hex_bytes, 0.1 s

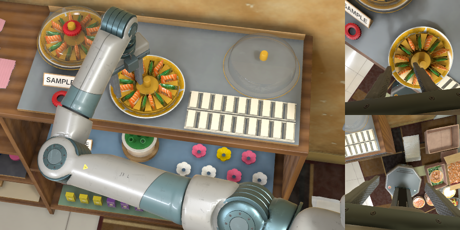R 427 1068 576, 0 100 0, 88 0 -47, 128. L -136 1293 861, 0 100 0, 80 0 60, 60. Base. Camera 2213, -1 86 51, 100 1 0

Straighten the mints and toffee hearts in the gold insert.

8008008008008008000007F28068748058787FE87C800800800
